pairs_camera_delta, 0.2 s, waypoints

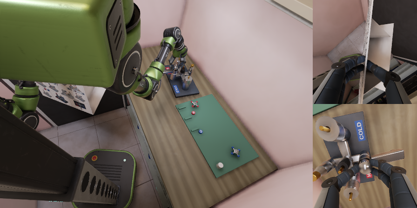R 131 -251 1002, -11 57 81, -98 7 -18, 21, tips 0 -20 145, 12 19 146, -12 18 146. L -564 -189 800, -36 54 76, 35 -67 65, 0, tips 0 7 144, 12 -6 146, -12 -7 146. Base. Camera 1671, 8 -56 -82

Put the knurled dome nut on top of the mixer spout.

R: position x=+1 y=+0 z=+0 rotation rx=-1.0 ry=+4.7 rz=+6.7 grip=-15 thumb thumb_x=+0 thumb_y=+14 thumb_z=-6 index index_x=+0 index_y=-12 index_z=-4 middle middle_x=+0 middle_y=-13 middle_z=-5 | L: position x=+1 y=-1 z=-1 rotation rx=+0.1 ry=+0.0 rz=+0.0 thumb thumb_x=+0 thumb_y=-25 thumb_z=-15 index index_x=+0 index_y=+22 index_z=-13 middle middle_x=+0 middle_y=+23 middle_z=-13 | base forward=+0 left=+0 turn_left=+0.0
